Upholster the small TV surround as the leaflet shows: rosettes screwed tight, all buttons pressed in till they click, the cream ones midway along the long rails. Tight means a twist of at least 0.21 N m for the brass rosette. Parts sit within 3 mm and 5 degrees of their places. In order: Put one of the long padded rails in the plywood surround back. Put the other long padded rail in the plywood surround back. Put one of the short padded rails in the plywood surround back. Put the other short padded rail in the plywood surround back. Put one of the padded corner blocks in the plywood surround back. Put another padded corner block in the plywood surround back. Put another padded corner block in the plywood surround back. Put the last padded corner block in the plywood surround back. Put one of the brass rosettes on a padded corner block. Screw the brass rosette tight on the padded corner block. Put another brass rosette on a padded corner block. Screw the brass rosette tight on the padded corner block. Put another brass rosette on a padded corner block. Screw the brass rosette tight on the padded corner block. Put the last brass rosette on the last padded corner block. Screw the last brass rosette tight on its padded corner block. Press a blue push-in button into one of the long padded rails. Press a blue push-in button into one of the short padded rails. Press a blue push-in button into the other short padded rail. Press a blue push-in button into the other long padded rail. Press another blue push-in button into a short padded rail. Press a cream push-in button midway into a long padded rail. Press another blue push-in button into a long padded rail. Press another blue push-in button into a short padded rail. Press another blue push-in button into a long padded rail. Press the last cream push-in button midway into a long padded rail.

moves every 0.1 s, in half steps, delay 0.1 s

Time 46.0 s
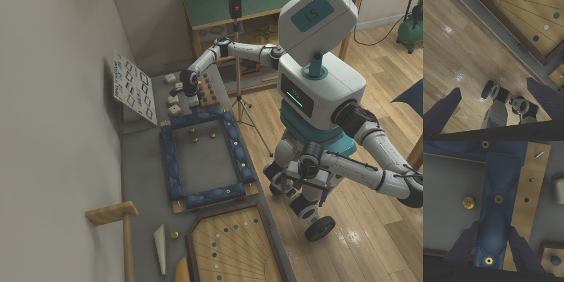C550 R450791532500600500479500598056e489732595 L557771401500600500410500544128e626714372

R487508551
R485510566
R485512566
R488520555
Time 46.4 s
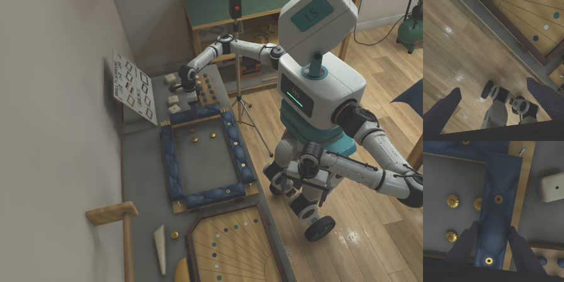C550 R447794545500600500478500598056e495732603 L557771401500600500410500544128e626714372

R489528538
R495536520
R498534507
R501522502
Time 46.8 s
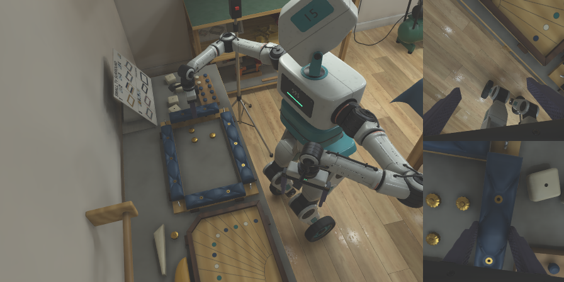C550 R446801550500600500478500598056e497733605 L557771401500600500410500544128e626714372

hold
R502500499500502500500
hold
hold
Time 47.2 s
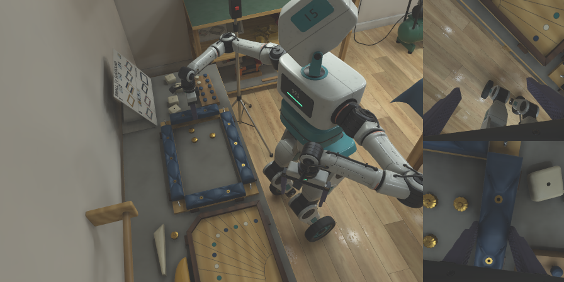C550 R446802550500600500479500598056e497733605 L557771401500600500410500544128e626714372

R500502500
R500508500500498500500
R499512498
R499514498
R500516500
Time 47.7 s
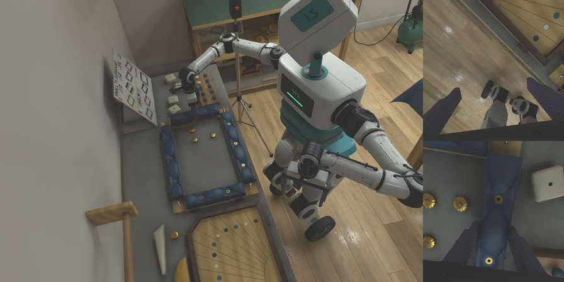C550 R446804550500600500478500598056e497734605 L557771401500600500410500544128e626714372

R500516500
hold
R500502500
hold
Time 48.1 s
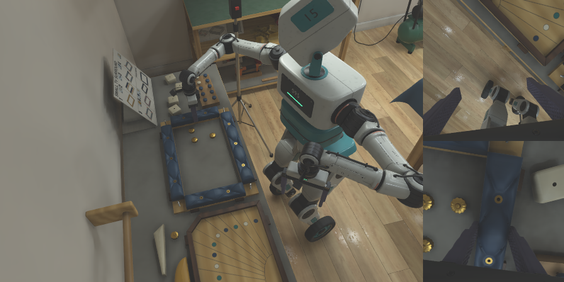C550 R446807550500600500478500598056e497734605 L557771401500600500410500544128e626714372

hold
R500502500500500500518
hold
hold
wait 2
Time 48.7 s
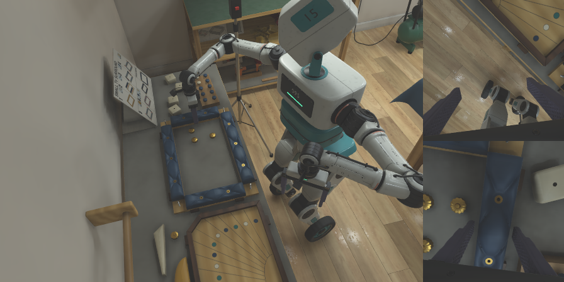C550 R446807550500600500478500598074e497734605 L557771401500600500410500544128e626714372

hold
R500470500
R499440504
R492426523500502500500
R483430546
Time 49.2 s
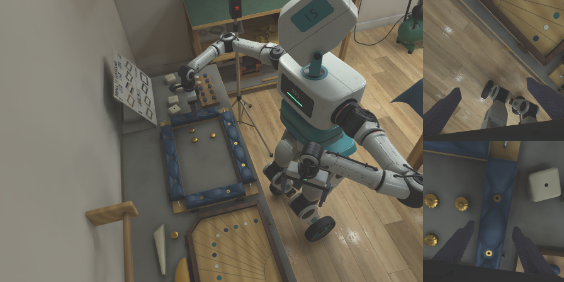C550 R445796552499600500479500598074e497732606 L557771401500600500410500544128e626714372

R472450574500504500500
R462474597502506499500
R459488608501506498500e517486518
R459492608500504500500e514486515
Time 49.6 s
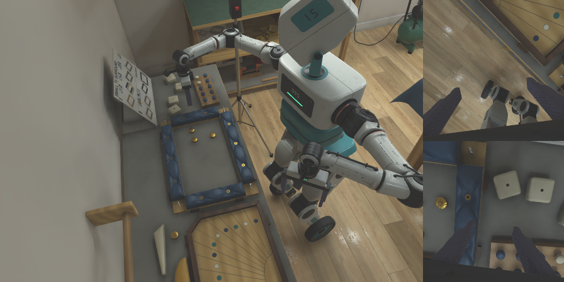C550 R437789572500600500482500598074e501728610 L557771401500600500410500544128e626714372

R459496608501504502500
R459502608501506502500
R457508609502506501500
R457514609502504501500
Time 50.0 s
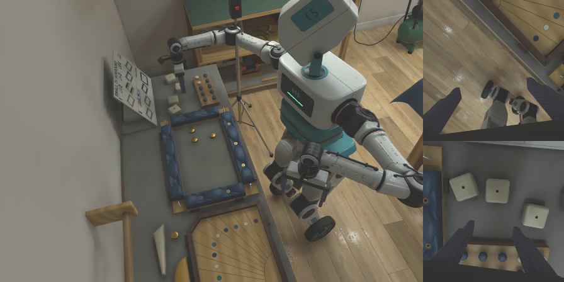C550 R428789596500600500486500599074e502728611 L557771401500600500410500544128e626714372

R461526602502504499500
R466538590502504501500
R476548556
R488550524502502501500
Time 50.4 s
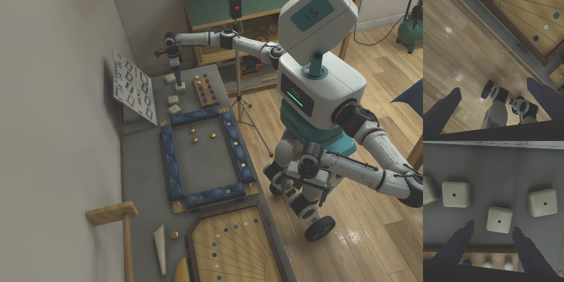C550 R422795614500600499489501599074e497729606 L557771401500600500410500544128e626714372

R495532505
hold
hold
hold
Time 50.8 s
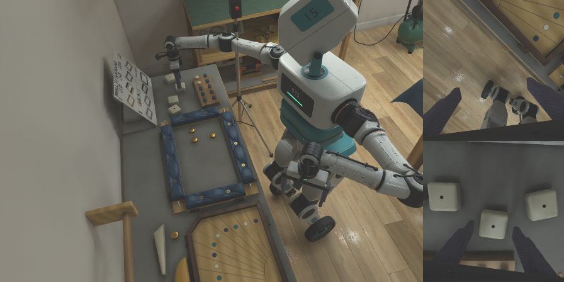C550 R421800615500600500489500599074e495731604 L557771401500600500410500544128e626714372

R500502500
hold
R500506500
R498518499
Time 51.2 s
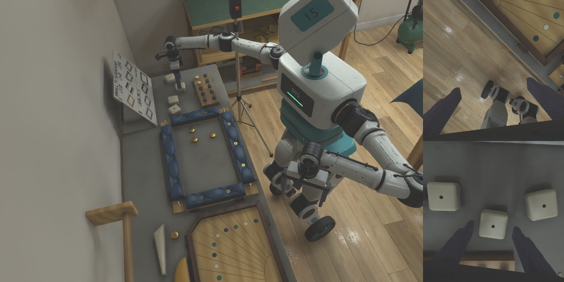C550 R421801615500600500489500599074e496731604 L557771401500600500410500544128e626714372

R498526499
R499524498
R500514500
R500506500
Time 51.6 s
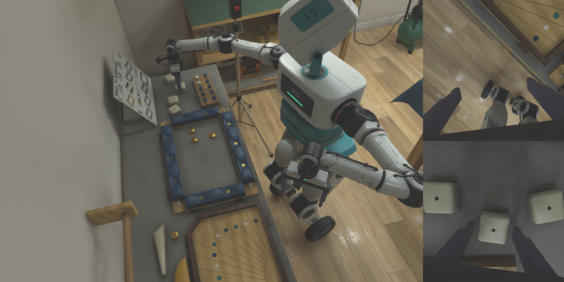C550 R421806615500600500489500599074e495733603 L557771401500600500410500544128e626714372

hold
hold
R500498500500500500460
R500500500500500500460
R500500500500500500460
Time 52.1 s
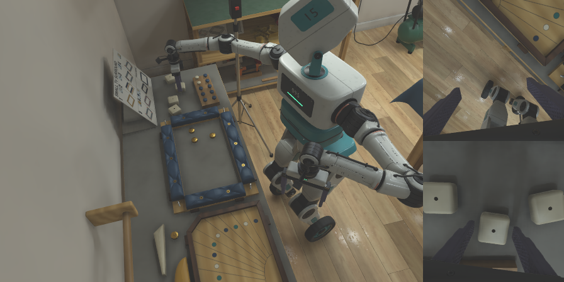C550 R421806615500600500489500599066e495733603 L557771401500600500410500544128e626714372

R500500500500500500460
R500500500500500500490
R500500500500500500490
R500500500500500500490
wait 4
R500470500
R502438499
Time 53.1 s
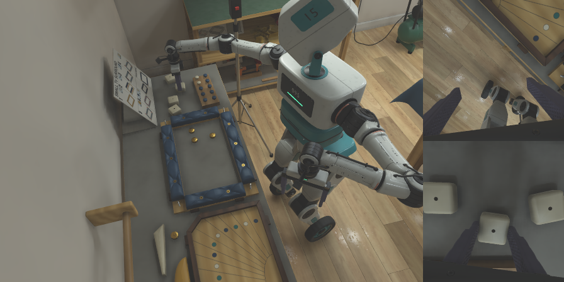C550 R421805615500600500489500599056e495732604 L557771401500600500410500544128e626714372

R514420492
R528420480500498500500
R549442466500496500500
R570468450
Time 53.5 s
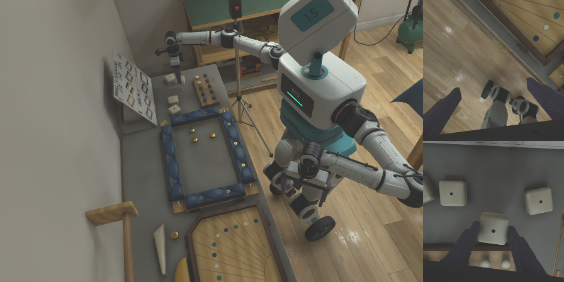C550 R425789612499600501488499599056e503727612 L557771401500600500410500544128e626714372

R584484442499496498500
R593490436497494497500
R598494432
R599500430497496497500
